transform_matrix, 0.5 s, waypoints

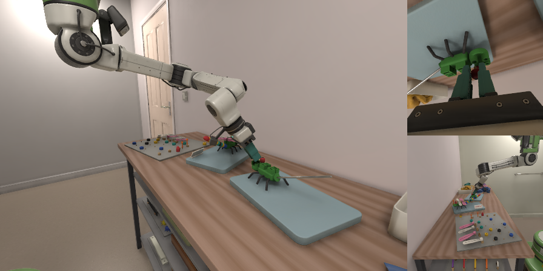R 794 -335 104, 53 -21 -82, 38 93 1, 17. Base. Camera 306 -750 325, 54 81 -23, 83 -55 -1
matrix: -0.757 0.376 0.535 0.794 0.312 0.927 -0.209 -0.335 -0.574 0.009 -0.819 0.104; gripper: 0.017
base: 0.000 0.000 0.000

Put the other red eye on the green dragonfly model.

matrix: -0.757 0.376 0.535 0.794 0.312 0.927 -0.210 -0.334 -0.575 0.008 -0.818 0.090; gripper: 0.010
